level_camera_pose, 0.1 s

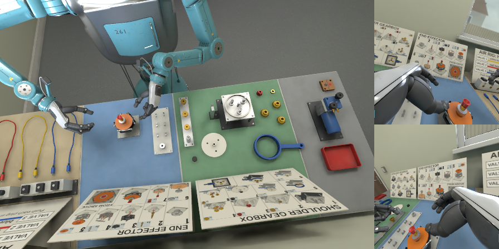R -413 726 283, 80 58 15, 18 0 -98, 37, tips 15 21 124, 24 73 126, 7 73 125. L -234 763 328, -74 55 -38, -43 5 90, 29, tips 15 -16 124, 15 -78 125, 6 -43 74. Base. Camera 1734, -5 94 33, 100 5 0
R397682321580558515518500402037t500500500i500500500m500500500 L442691332426555462457505590029t500500500i500500500m500500500 B500500500

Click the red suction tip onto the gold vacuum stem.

R397682321580558515518500402038 L444690332426555461457505590030
